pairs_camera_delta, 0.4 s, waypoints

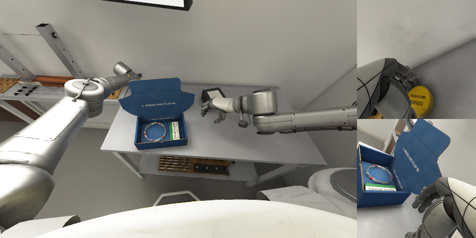R 151 -7 599, -14 50 85, -77 -59 22, 48, tips 13 19 134, 25 83 135, 6 83 136, -11 83 131. L -314 -232 925, 1 60 80, 20 78 -59, 78, tips 11 -4 134, 25 -98 135, 7 -98 135, -11 -98 132. Base. Head -6 53. Camera 1398, 0 -60 -80

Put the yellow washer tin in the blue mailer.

R: position x=+0 y=+0 z=+0 thumb thumb_x=+0 thumb_y=-1 thumb_z=+0 index index_x=+0 index_y=+1 index_z=+0 middle middle_x=+0 middle_y=+0 middle_z=+0 ring ring_x=+0 ring_y=+0 ring_z=+0 | L: position x=+0 y=+0 z=+1 rotation rx=+0.1 ry=-0.1 rz=+0.0 grip=-6 thumb thumb_x=+1 thumb_y=-3 thumb_z=+0 index index_x=+0 index_y=+5 index_z=+0 middle middle_x=+0 middle_y=+5 middle_z=+0 ring ring_x=+0 ring_y=+4 ring_z=+0 | base forward=+0 left=+0 turn_left=+0.0
